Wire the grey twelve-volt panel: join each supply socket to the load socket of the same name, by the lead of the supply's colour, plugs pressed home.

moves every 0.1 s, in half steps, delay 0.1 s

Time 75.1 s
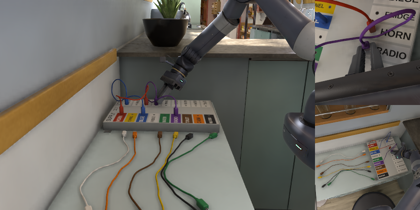C516 R497583544441576473458500591013e573479517

R502506498
R502508498
R502510498
R502512498
R502514498
R502512498500500498500
R500508498
R500504498
R500500498
R500498500
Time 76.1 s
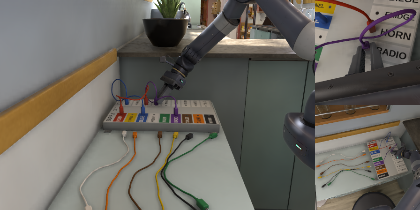C516 R497583544441576473458500591013e573479517

hold
hold
R500498500500500500510
R500498500500500500505
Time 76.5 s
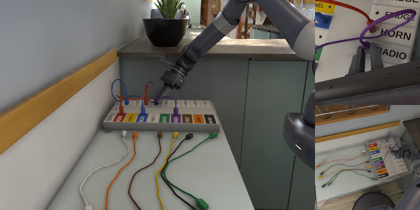C516 R497583544442576473458500591013e573479517

hold
hold
R506494501
R514488504502500498500
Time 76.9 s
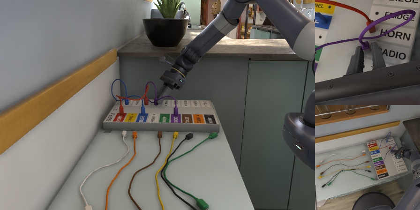C516 R496583544442577473458500591018e573479517

R527472509502500496500
R542454517
R550430522502500500500
R548408520506498503500
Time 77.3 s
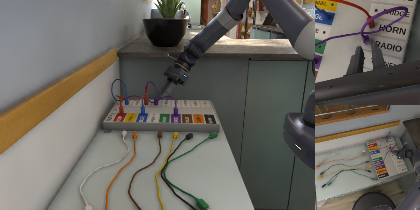C516 R502577547443578474458500591018e577474516

R538392517516494502505
R527384511528490500500
R509384495537486497500
R490394468539486493500
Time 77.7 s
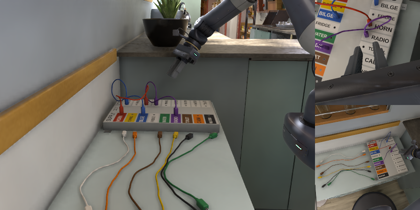C516 R510555551443580481454488588023e588461508

R471414440539486491500
R454440418539484491500
R444464404540484489500
R440480398540484489500
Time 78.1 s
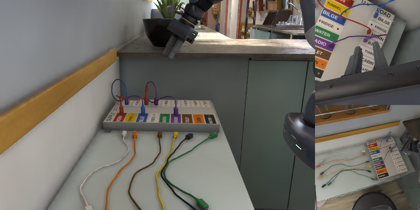C516 R505536539449586500443467575023e593450490

R440492398538484487500
R438498397538482485500
R438506399538482483500
R442514400537484480500
